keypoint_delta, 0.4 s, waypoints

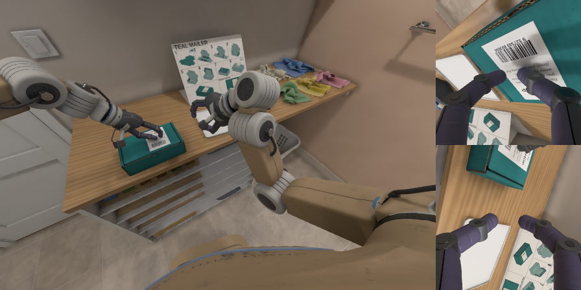R -63 304 370, -59 67 45, -53 -74 41, 22, tips 0 -20 146, 0 19 147. L -226 386 379, 44 84 33, -89 45 6, 12, tips 0 18 149, 0 -10 146. Base. Camera 482, 0 76 65, 100 0 0

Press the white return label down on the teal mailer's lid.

R500500499497496502502503498t500500499i500501500 L510514481505498497497501498t500499499i500500499 B500500500
